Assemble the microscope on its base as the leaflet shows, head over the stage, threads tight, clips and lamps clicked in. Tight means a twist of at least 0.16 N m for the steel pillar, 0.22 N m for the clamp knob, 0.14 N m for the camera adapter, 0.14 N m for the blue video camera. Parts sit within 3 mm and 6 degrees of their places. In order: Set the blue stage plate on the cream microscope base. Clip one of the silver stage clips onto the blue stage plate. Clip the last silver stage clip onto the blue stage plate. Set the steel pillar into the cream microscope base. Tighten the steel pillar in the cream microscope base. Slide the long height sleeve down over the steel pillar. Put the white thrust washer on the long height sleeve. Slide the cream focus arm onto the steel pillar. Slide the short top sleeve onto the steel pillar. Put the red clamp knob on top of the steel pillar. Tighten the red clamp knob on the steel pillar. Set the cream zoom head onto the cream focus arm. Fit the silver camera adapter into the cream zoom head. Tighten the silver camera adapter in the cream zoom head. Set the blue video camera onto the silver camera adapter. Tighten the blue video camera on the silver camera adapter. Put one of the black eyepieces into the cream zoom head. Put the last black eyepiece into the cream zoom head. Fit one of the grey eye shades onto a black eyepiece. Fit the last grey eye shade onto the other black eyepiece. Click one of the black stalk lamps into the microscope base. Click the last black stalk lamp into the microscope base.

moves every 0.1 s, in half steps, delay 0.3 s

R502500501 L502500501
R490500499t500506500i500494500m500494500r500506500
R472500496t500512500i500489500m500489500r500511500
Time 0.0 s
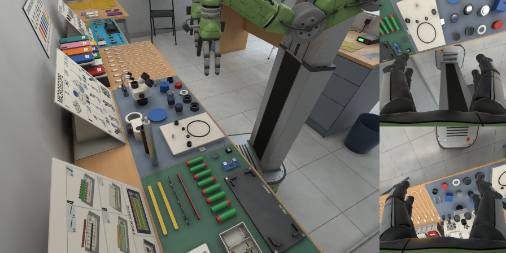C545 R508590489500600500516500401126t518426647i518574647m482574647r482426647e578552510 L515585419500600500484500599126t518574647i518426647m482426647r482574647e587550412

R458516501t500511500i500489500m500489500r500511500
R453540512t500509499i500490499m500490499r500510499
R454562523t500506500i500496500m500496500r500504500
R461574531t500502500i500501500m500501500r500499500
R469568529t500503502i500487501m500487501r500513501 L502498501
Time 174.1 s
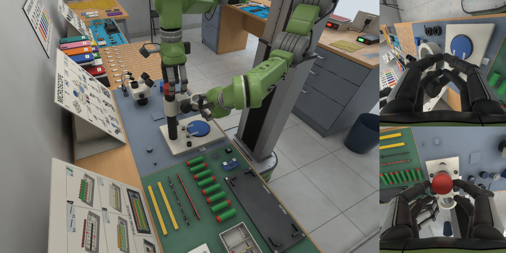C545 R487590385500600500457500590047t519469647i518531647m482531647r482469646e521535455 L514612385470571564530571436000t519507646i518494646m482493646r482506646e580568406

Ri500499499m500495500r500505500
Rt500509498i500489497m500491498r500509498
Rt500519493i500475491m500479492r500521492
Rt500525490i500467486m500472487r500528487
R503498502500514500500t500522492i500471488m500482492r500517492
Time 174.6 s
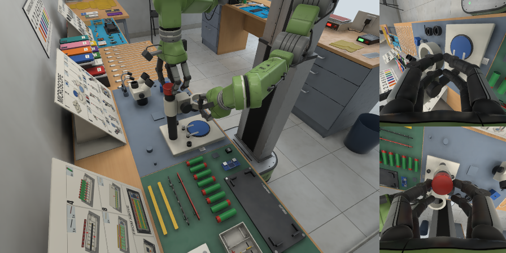C545 R486590386499600499435500576037t519473647i518526647m482524647r482476646e521535456 L514612385470571564530571436000t519507646i518494646m482493646r482506646e580568406

R507498497500556500500t500517494i500476491m500498500r500502500
R508498491500596500500t500513496i500481494m500503502r500496503
R506498487500612500500t500510497i500485496m500507503r500493503
R504498486500616500500t500508498i500488497m500508503r500491503
R500500486500616500500t500507498i500490497m500508502r500492502
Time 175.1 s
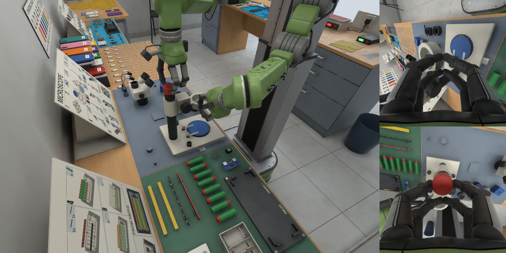C545 R486590386499600500449500586033t519475646i518525647m482506640r482494640e522535455 L514612385470571564530571436000t519507646i518494646m482493646r482506646e580568406

R495500485500616500500t500508498
R493500489499614502500t500509497i500487496m500501500r500499500
R489500491499614502500t500511497i500483495m500495499r500505499 Li500503499
R487500494497614501500t500514495i500480493m500492497r500508497
R483500497498616499500i500479493m500492497r500508497
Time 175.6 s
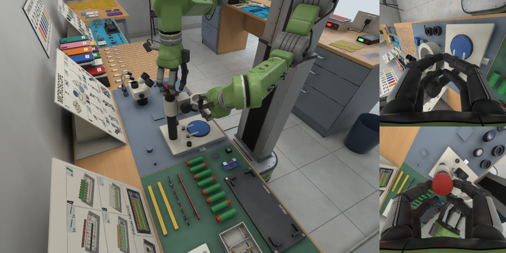C545 R486590381500600501550499587035t519475647i518526647m482516644r482484644e520535450 L514612385470571564530571436000t519507646i518494646m482493646r482506646e580568406

R484500499500616500500t500513496i500481494m500497499r500503499
R483498504500616500500t500512497i500482495m500501501r500499501
R484498507499616502500t500511497i500484495m500503501r500497501
R485498512499614502500t500510497i500485496m500504501r500496501
R486498515500616500500t500509497i500486496m500504501r500496501
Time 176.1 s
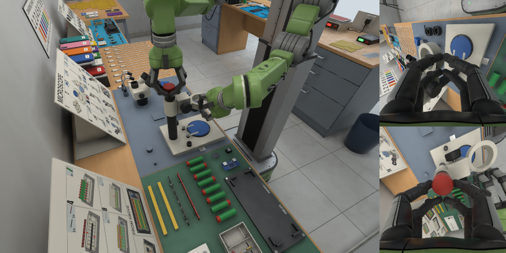C545 R483590379500600501600500500034t519475646i518525646m482508641r482491641e517533447 L514612385470571564530571436000t519507646i518493646m482493646r482506646e580568406

R489498517500616500500
R493498519499616502500t500510497i500485496m500501500r500500501
R496498521499614502500t500512496i500483495m500497499r500503499
R499498521500614500500t500513496i500481494m500496498r500504498
R503498521500616500500m500497499
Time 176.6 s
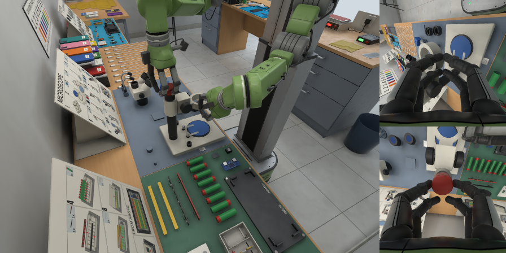C545 R479590381501600501549500413034t519475646i518525646m482513643r482487643e515535449 L514612385470571564530571436000t519507646i518493646m482493646r482506646e580568406

R506498520500616500500i500482495m500499500r500501500
R512498519500616500500t500508498i500488497
R514498516500616500500t500502499i500497499
R513498513500602500500t500499500i500501500m500501500r500499500
R509498508500558500500t500499500i500501500m500502500r500498500
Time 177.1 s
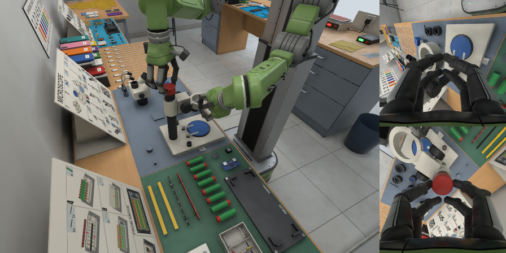C545 R479590386500600500448500415034t519475646i518525646m482510642r482490641e516541452 L514612385470571564530571436000t519507646i518493646m482493646r482506646e580568406

R504500505500520500500t500499500i500502500m500503500r500497500
R502500504t500498500i500503500m500504500r500496500
Rt500494500i500506500m500511502r500489502
Ri500504500m500515503r500486503
Rt500498500m500514504r500486504
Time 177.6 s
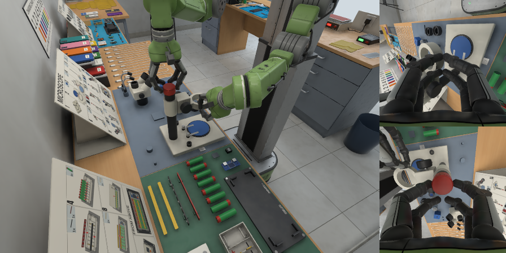C545 R481590388500600500405500468038t518473647i518527647m482512642r482488642e518545454 L514612385470571564530571436000t519507646i518493646m482493646r482506646e580568406

R499498502500482500500m500510503
R494498499500438500500r500495501
R489496495500402500500r500497501
R488496493500386500500r500498500
R489496488498384499500m500501500
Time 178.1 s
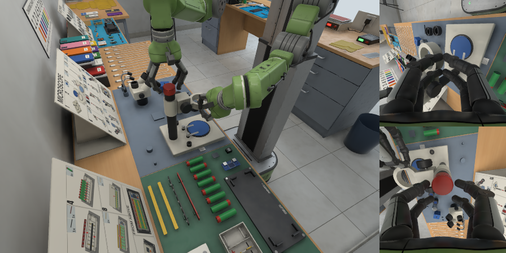C545 R481591388500600500407500463047t518468647i518531647m482528646r482472646e518545454 L514612385470571564530571436000t519507646i518493646m482493646r482506646e580568406

R494498487498386499500r500499500 Li500504499
R500498486500386500500
R504496486500384500500 Li500504498
R507496485500384500500
R510498487499386502500
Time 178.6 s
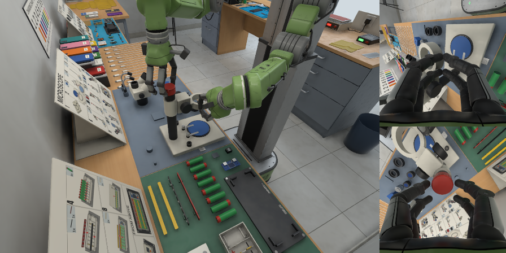C545 R478590384501600500479500402047t518468647i518531647m482531646r482469646e515539451 L514612385470571564530571436000t519507646i518493646m482493646r482506646e580568406

R514496490497386501500
R516498493500384500500
R517498496500384500500
R519498500500384500500
R518498504500386500500
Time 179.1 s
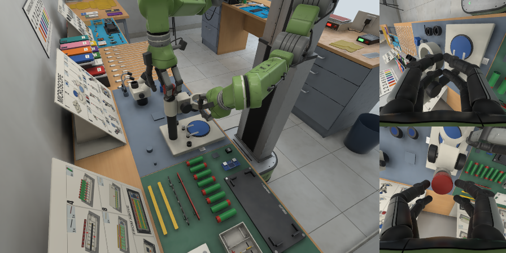C545 R480590380500600501575500434047t518468647i518531647m482531646r482469647e516534448 L514612385470571564530571436000t519507646i518494646m482493646r482506646e580568406

R519498507500386500500
R518498509500386500500
R517498515500384500500
R513498517500384500500
R511500521500384500500
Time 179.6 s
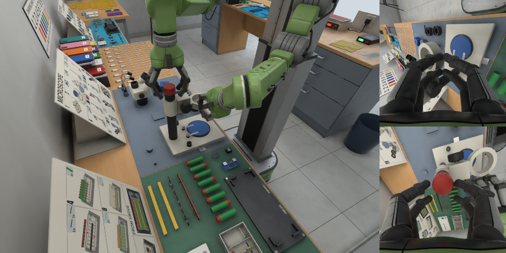C545 R484590379500600501594500534047t518468647i518531647m482531646r482469647e519534448 L514612385470571564530571436000t519507646i518494646m482493646r482506646e580568406

R506500520500386500500
R503498521500386500500
R499498521501384498500
R496498521501384498500
R494498517500402500500t500505500i500496500m500496500r500504500
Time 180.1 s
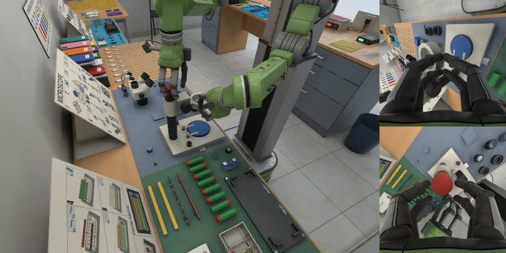C545 R487590383499600500517500599047t518468647i518531647m482531646r482469647e521536452 L514612385470571564530571436000t519507646i518494646m482493646r482506646e580568406

R496498510499446502500i500495500m500495500r500505500
R500498504500484500500t500505500i500495500m500495500r500505500
Rt500505500i500495500m500495500r500505500
R501498503500500500500t500501500i500495500m500495500r500505500
Rt500508498i500488497m500489497r500511497
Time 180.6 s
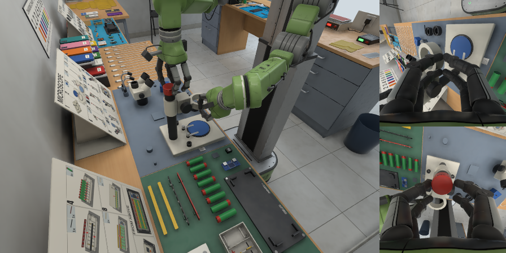C545 R486590386499600499435500576041t518472647i518529647m482528646r482471647e521535456 L514612385470571564530571436000t519507646i518494646m482493646r482506646e580568406

Rt500518493i500474490m500476491r500524491
Rt500525490i500467485m500471486r500529486
R504498500500518500500t500521492i500472488m500483492r500517492
R508498495500562500500t500517494i500476491m500497499r500503499
R508498491500598500500t500513496i500481494m500502502r500498502
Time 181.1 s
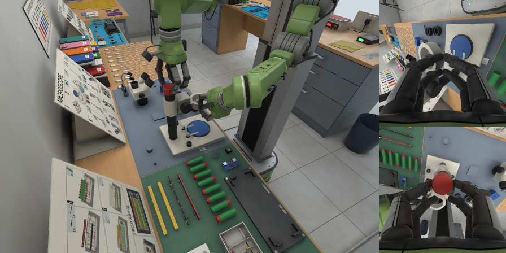C545 R486590386500600500434500576034t518475646i518524646m482514643r482486643e521535456 L514612385470571564530571436000t519507646i518494646m482493646r482506646e580568406

R506500487500612500500t500511497i500484495m500504502r500496502
R502500485499614502500t500510497i500486496m500505502r500495502
R500500486499616502500t500509498i500488497m500505502r500495502
R494500487500616500500t500508498m500505502r500495502
R491500488500616500500m500503501r500497501
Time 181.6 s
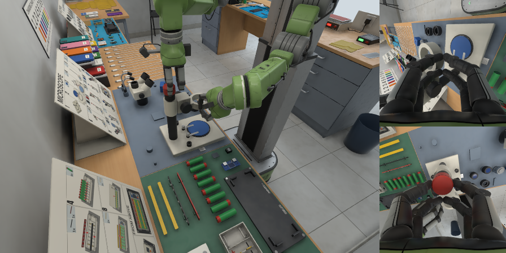C545 R487590384500600500489500599034t518475646i518525646m482508641r482492641e521536453 L514612385470571564530571436000t519507646i518494646m482493646r482506646e580568406

R489502491500616500500m500501500r500499500
R487500494498616499500t500509497i500487496m500499499r500501499
R485500498497616501500t500510497i500486496m500498499r500502499
R483500501499614502500i500485495m500498499r500502499
R483500504500614500500t500511497i500484495m500497499r500503499
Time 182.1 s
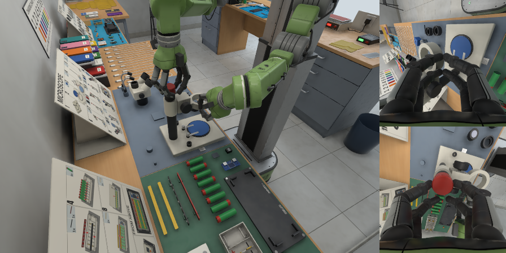C545 R485590380500600501581500558034t518475646i518525646m482513643r482486643e519534449 L514612385470571564530571436000t519507646i518494646m482493646r482506646e580568406

R483500508500616500500 Li500503499
R485500512500616500500
R486500515499616502500
R489500517499614502500t500510497i500485495m500501500r500499500
R493500519500614500500
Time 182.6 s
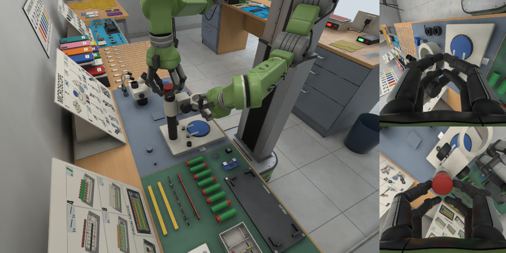C545 R481591379500600501591500458034t518475646i518525646m482510642r482489642e516533447 L514612385470571564530571436000t519507646i518494646m482493646r482506646e580568406

R496500521500616500500
R501500522499616502500
R503498521499616502500t500512497i500484496m500499500r500501500
R508498521500616500500t500512496i500483495m500498499r500502499
R510500518500614500500t500507498i500490497m500499500r500501500
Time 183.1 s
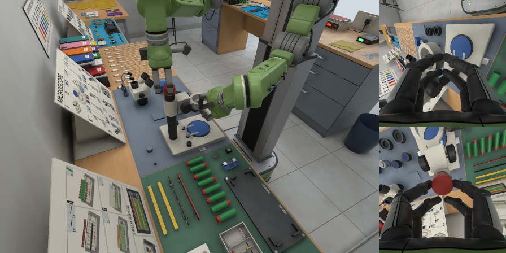C545 R478591383501600501507501400034t518475646i518525646m482511642r482489642e515537450 L514612385470571564530571436000t519507646i518493646m482493646r482506646e580568406

R514500516500614500500t500501499i500498499m500501500r500499500
R513498513500598500500t500499500i500501500
R507498507500554500500t500499500i500501500m500503500r500497500
R504500505500518500500t500498500i500501500m500503500r500497500
Rt500498500i500502500m500504501r500496501
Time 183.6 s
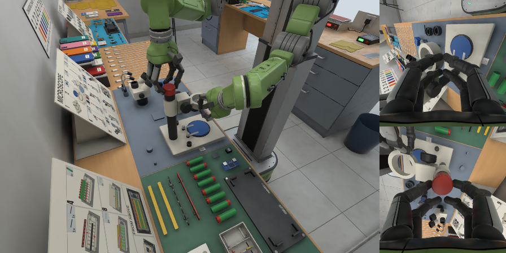C545 R480591387500600500417500445035t518474646i518525646m482510642r482490642e517544454 L514612385470571564530571436000t519507646i518493646m482493646r482506646e580568406

Rt500494500i500506500m500512502r500488502
Rt500496500i500506500m500515503r500486503
Rt500499500i500503500m500514503r500487503
R497496501500474500500r500491502
R492496497500428500500i500499500m500505501
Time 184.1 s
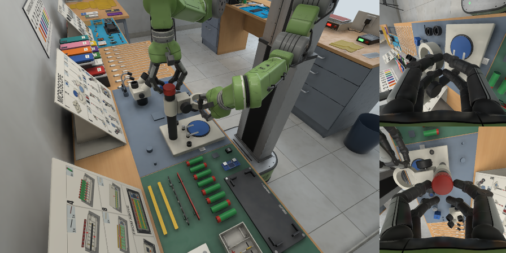C545 R481591388500600500406500467043t518470646i518529646m482516643r482484643e518545454 L514612385470571564530571436000t519507646i518493646m482493646r482506646e580568406

R487498494500396500500m500503501r500497501
R489498491500386500500
R491496488498386499500
R497496486498386499500
R500496486500384500500
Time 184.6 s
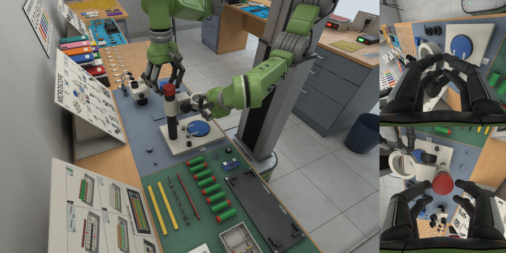C545 R480591387500600500429501429047t518469646i518532646m482530646r482470646e517542453 L514612385470571564530571436000t519507646i518493646m482493646r482506646e580568406

R504498486499384502500
R506498487499386502500
R512498489500384500500
R515496491500384500500
R516496493500384500500
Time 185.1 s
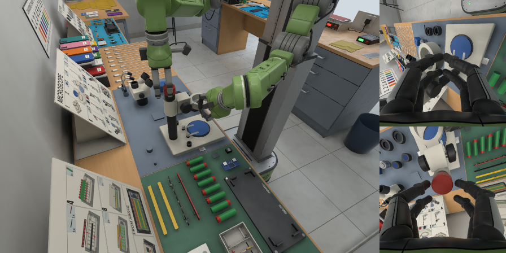C545 R478590382501600501527500404047t518469646i518532646m482531646r482469646e515536449 L514612385470571564530571436000t519507646i518493646m482493646r482506646e580568406

R518500497500386500500
R519498500498386499500 Li500504499
R518498504500386500500 Li500504499
R518498509500384500500 Li500504498
R519498512500384500500
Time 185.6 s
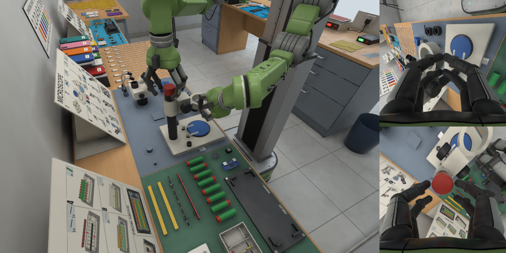C545 R482590379500600501597500476047t518469646i518532646m482531646r482469646e517533447 L514612385470571564530571436000t519507646i518493646m482493646r482506646e580568406

R517498515500384500500
R513498517500386500500
R509500520500386500500
R506500520500386500500
R501498522500384500500
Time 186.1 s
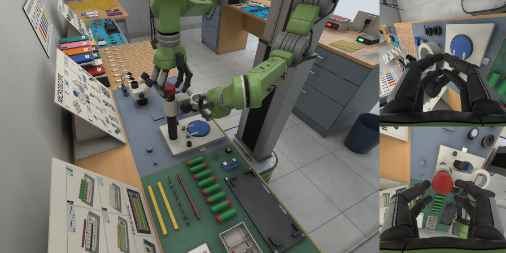C545 R486590380499600500568500573047t518469646i518532646m482531646r482469646e520535450 L514612385470571564530571436000t519507646i518494646m482493646r482506646e580568406

R498498522500384500500
R495498520500384500500
R495498516502410501500t500504500i500495500m500495500r500505500
R497498508502456501500i500491500
R501498503500488500500t500504500i500496500r500505500
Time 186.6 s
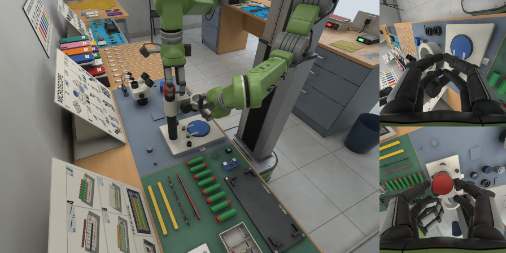C545 R487590385499600499470500595047t518469646i518532646m482531646r482469646e522536454 L514612385470571564530571436000t519507646i518494646m482493646r482506646e580568406

Rt500504500i500496500m500496500r500505500
Rt500504500i500501500m500496500r500505500
Rt500504499i500494499m500494499r500506499
Rt500514495i500477493m500480493r500519493
Rt500523490i500464484m500469485r500531485
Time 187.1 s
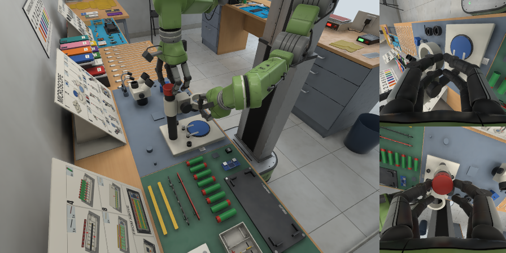C545 R486590386499600500434500575037t518473646i518527646m482526646r482475646e521535456 L514612385470571564530571436000t519507646i518494646m482493646r482506646e580568406

R503498502500526500500m500474487
R506500494500570500500t500523492i500468487m500488496r500512495
R507500488500602500500t500519494i500473490m500494499r500506499
R506500487500614500500t500517495i500476492m500497500r500503500
R502500485500616500500t501514496i500479493m500499500r500501500
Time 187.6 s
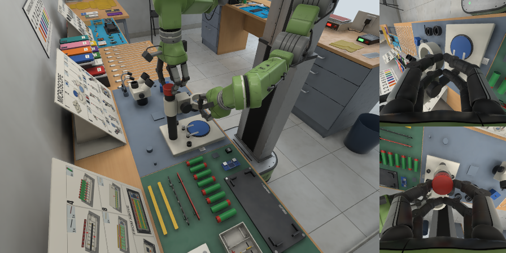C545 R486591386499600500439500579033t518476646i518524646m482506639r482495639e521535455 L514612385470571564530571436000t519507646i518494646m482493646r482506646e580568406

R498500485500616500500t501512497i500483495m500503501r500498501
R494502487499616502500t500510498i500485496m500505502r500495502
R490502489499616502500t500508498i500488497m500506502r500494502
R488502493498616499500t500507498i500489497m500506502r500494502
R484502495498616499500t500506499i500490498m500505502r500495502
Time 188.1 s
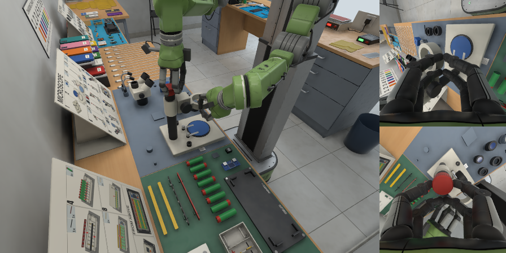C545 R487591382500600501534499594033t518475646i518525646m482507641r482493642e521535451 L514612385470571564530571436000t519507646i518494646m482493646r482506646e580568406

R485502498500616500500
R485502502500614500500t500508498i500487497m500499500r500501500
R482502506500614500500
R483502508499616502500i500488497m500499499r500501499
R485500512499616502500i500489497m500501500
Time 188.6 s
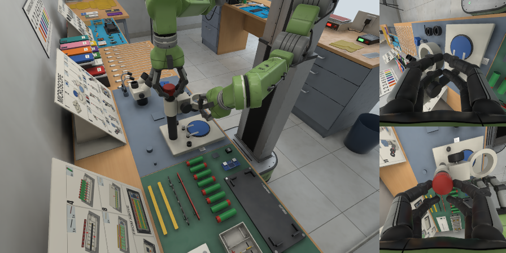C545 R483591379500600501599500516034t518475647i518525647m482515644r482486645e518533447 L514612385470571564530571436000t519507646i518494646m482493646r482506646e580568406

R488500516497616501500t500507498r500499500
R491502518498616499500
R495502520500616500500t500509498i500488497m500499500r500501500
R496500521500616500500t500510497i500487496m500498499 Li500503499
R501500522500616500500i500486496m500497499r500503499
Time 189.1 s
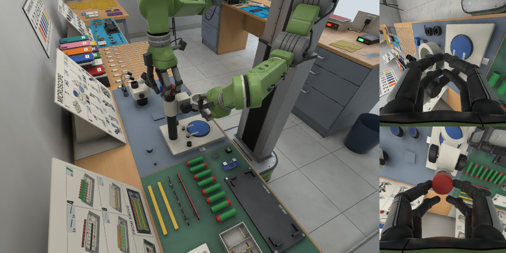C545 R479591381500600501562500421034t518475647i518525646m482514644r482487644e516535448 L514612385470571564530571436000t519507646i518494646m482493646r482506646e580568406

R505500522500616500500r500502499
R509500520500616500500m500499500r500501500
R512500519500614500500t500505499i500493499
R514500516500616500500t501500500i500499500m500501500r500499500
R513500510500590500500t500499500i500501500m500502500r500498500
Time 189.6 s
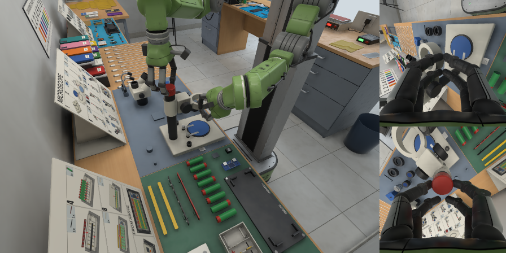C545 R479591385501600500462500408034t518475647i518525646m482512643r482489643e516540452 L514612385470571564530571436000t519507646i518494646m482493646r482506646e580568406

R507500507502544501500t500498500i500501500m500503500r500497500
Rt500498500i500502500m500503501r500497501
R501498503500502500500t500497500i500503500m500504501r500496501
Rt500495500i500507500m500513502r500487502
Rt500497500i500504500m500514502r500486502
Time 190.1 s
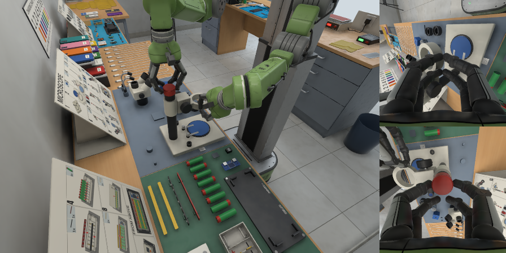C545 R481591388500600500406500466038t518473647i518527647m482514643r482487643e518545454 L514612385470571564530571436000t519507646i518494646m482493646r482506646e580568406

Rm500512502r500488502 Lm500503499
R502498504500498500500r500493501
R497498501500466500500
R490498496500420500500m500502500r500498500
R487498494500392500500
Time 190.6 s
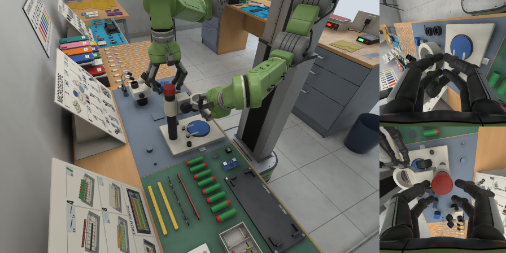C545 R481591388500600500406500467047t518468647i518532647m482528646r482473646e518545454 L514612385470571564530571436000t519507646i518494646m482493646r482506646e580568406

R489498491498386499500
R493496489498386499500
R497496486499386502500
R501496484499384502500
R504498486500384500500
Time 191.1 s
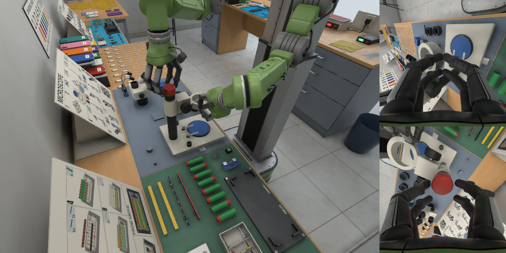C545 R479591386501600500449501414047t518468647i518532647m482531646r482469646e516541452 L514612385470571564530571436000t519507646i518494646m482493646r482506646e580568406

R507496488500384500500
R512498489500386500500
R515496491498386499500
R518496494498386499500
R519500500500384500500
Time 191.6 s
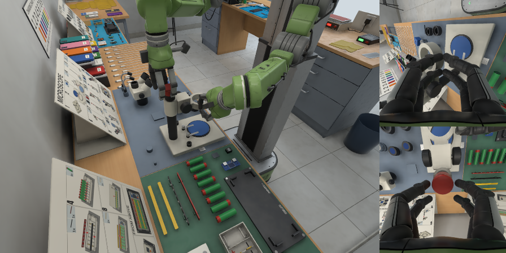C545 R479591381501600501551501414047t518468647i518532647m482531646r482469646e515535449 L514612385470571564530571436000t519507646i518494646m482493646r482506646e580568406

R518498502500384500500
R518498504500384500500
R519498507500384500500
R519500512500386500500
R516498517500386500500
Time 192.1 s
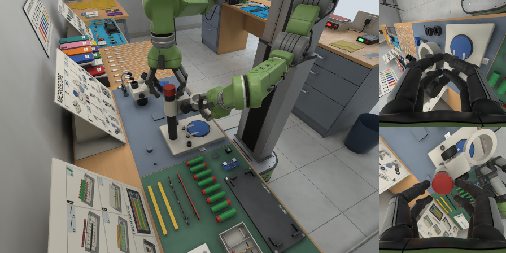C545 R483591379500600501600500502047t518468647i518532647m482531646r482469646e517533448 L514612385470571564530571436000t519507646i518494646m482493646r482506646e580568406

R512498519500384500500
R509498520500384500500 Li500504499
R505498519500386500500 Li500504499
R501498522500386500500 Lt500497499i500504498
R496500521500384500500
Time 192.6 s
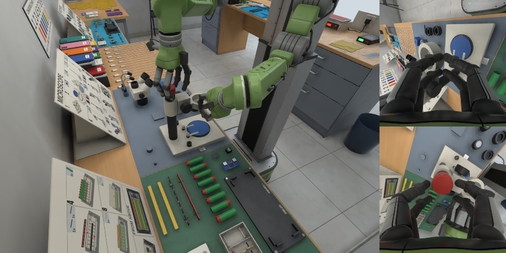C545 R487591381499600501547500588047t518468647i518532647m482531646r482469646e521535451 L514612385470571564530571436000t519507646i518494646m482493646r482506646e580568406

R495500520500386500500t500502500i500499500m500499500r500501500
R496498514500418500500t500505500i500495500m500495500r500504500
R497498508501464498500t500505500
Rt500506500i500495500m500495500r500504500
R501498503500500500500t500503500i500495500m500495500r500504500
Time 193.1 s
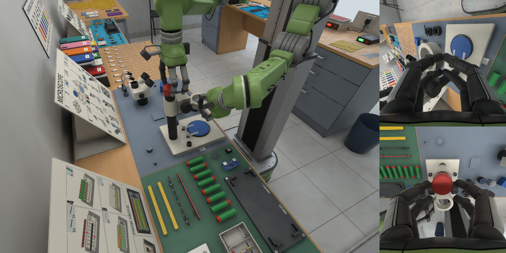C545 R486591386499600500447500585047t518469647i518532647m482531646r482469646e522535455 L514612385470571564530571436000t519506646i518494646m482493646r482506646e580568406

R502498504t500500499i500495500r500504501
Ri500499499m500496500r500504500
Ri500500499m500496500r500505500 Lt500498499
Rm500496500r500505500
Rt501500500m500496500r500505500
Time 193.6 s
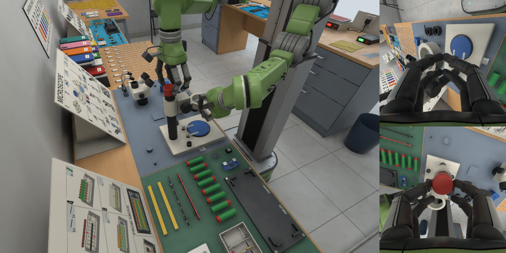C545 R486591386500600500434500575037t518473647i518526647m482524646r482475647e521535456 L514612384470571564530571436000t519506646i518494646m482493646r482506646e580568406

Rm500496500r500505500
Rm500496500r500505500
Rm500496500r500505500
Rt499500500m500496500r500505500
Rm500496500r500505500
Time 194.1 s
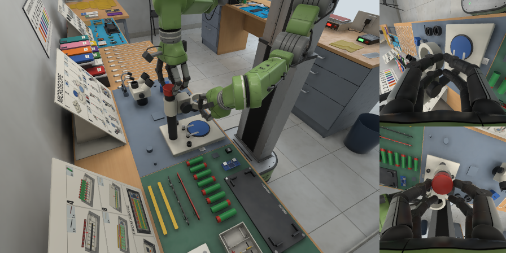C545 R486591386500600500434500575039t519472646i518527646m482518646r482482647e521535456 L514612385470571564530571436000t519507646i518494646m482493646r482506646e580568406

Rm500496500r500505500 Lm500504499
Rm500496500r500505500
Rm500495500r500505500
Rm500495500r500505500
Rm500495500
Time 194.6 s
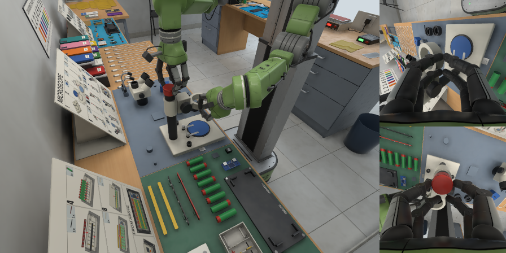C545 R486591387500600500434500575039t518472646i518527646m482513646r482489647e521535456 L514612385470571564530571436000t519507646i518494646m482493646r482506646e580568406

Rt500501500i500498500m500498499r500503499
Rt500512497i500482495m500484492r500518491
Rt500523492i500468487m500471481r500531480
Rt500528489i500461481m500464475r500536473
Rt500527488m500465475
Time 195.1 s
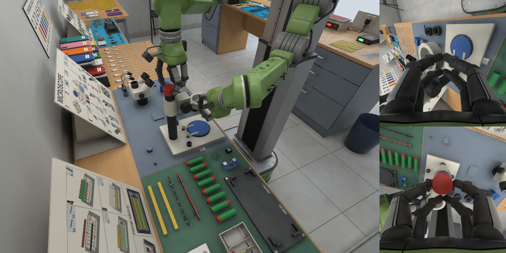C545 R486591387500600500434500575037t518473646i518526646m482508647r482494647e521535456 L514612385470571564530571436000t519507646i518494646m482493646r482506646e580568406

R504498498500532500500t501528488i500461481m500464475r500536473 Li500503498
R507498493500576500500
R507498488500602500500
R504498486499610502500
R501498487499610502500
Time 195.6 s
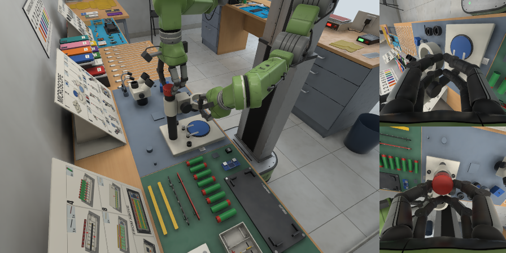C545 R487591386500600500447500585032t518476646i518524646m482506645r482497646e521535455 L514612385470571564530571436000t519506646i518493646m482493646r482506646e580568406

R497498486500610500500
R494498487500612500500
R490498489499610502500 Li500504499
R488500493499610502500
R486498496500610500500
